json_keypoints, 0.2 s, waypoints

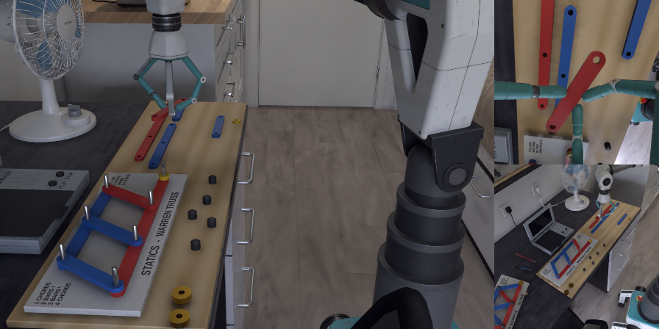R 452 -343 76, 0 0 -100, -82 58 0, 20, tips 0 -21 167, 10 9 166, -12 8 166. Base. Camera 495 778 513, -16 -88 -44, -98 18 0
{"arm": {"points": [452.1, -342.8, 196.0, 468.5, -354.8, 76.1, 436.2, -331.9, 75.9], "thumb": [0.0, -20.7, 166.6], "index": [10.4, 8.6, 166.2], "middle": [-11.7, 8.4, 166.2]}, "base": [0.0, 0.0, 0.000]}

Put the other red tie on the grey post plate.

{"arm": {"points": [488.7, -230.5, 195.2, 497.3, -239.5, 75.3, 480.0, -221.6, 75.2], "thumb": [0.0, -16.3, 165.0], "index": [9.4, 4.6, 164.2], "middle": [-9.7, 5.4, 164.6]}, "base": [-0.2, -0.2, 0.000]}
